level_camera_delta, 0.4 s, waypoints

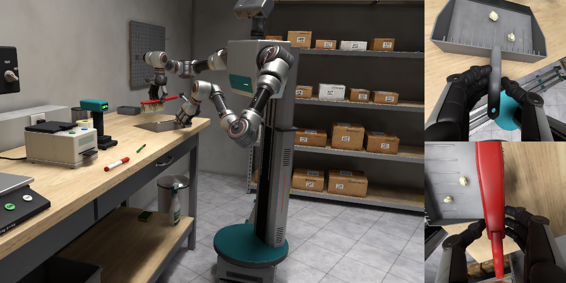R -296 275 2054, -1 100 0, -78 0 62, 30, tips 0 -24 144, 23 23 147, 0 23 147, -23 23 147. L -132 351 1820, -37 79 49, 68 -13 73, 19, tips 0 18 145, 23 -15 146, 0 -19 147, -23 -16 147. Base. Camera 1306, 1 24 97, 100 -4 0

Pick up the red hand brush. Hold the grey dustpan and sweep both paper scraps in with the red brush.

R524500527499486500486t500532485i500480493m500480493r500480493 L499486499500500499515t500510499i500489500m500491499r500490499 B500500500
